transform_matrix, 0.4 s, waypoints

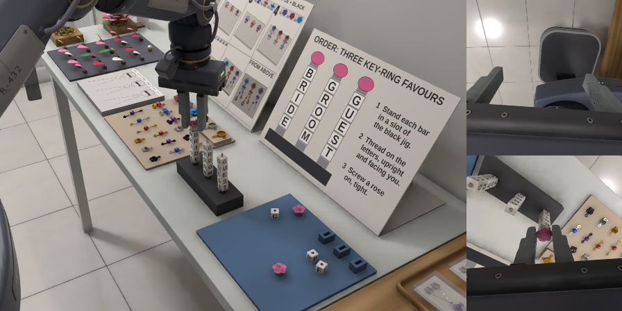R 523 141 121, 0 0 -100, -72 69 0, 21. L 262 217 230, 0 0 -100, 0 -100 0, 110. Base. Camera 230 -654 615, 35 75 -56, 91 -42 0
right matrix: -0.693 -0.721 -0.002 0.523 -0.721 0.693 0.003 0.141 -0.001 0.004 -1.000 0.121; gripper: 0.021
left matrix: 1.000 0.000 -0.002 0.262 0.000 -1.000 -0.001 0.217 -0.002 0.001 -1.000 0.230; gripper: 0.110
base: 0.000 0.000 0.000

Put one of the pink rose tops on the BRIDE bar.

right matrix: -0.760 -0.650 -0.003 0.523 -0.650 0.760 0.003 0.141 0.001 0.004 -1.000 0.120; gripper: 0.035
left matrix: 1.000 0.000 -0.001 0.261 0.000 -1.000 0.000 0.217 -0.001 0.000 -1.000 0.230
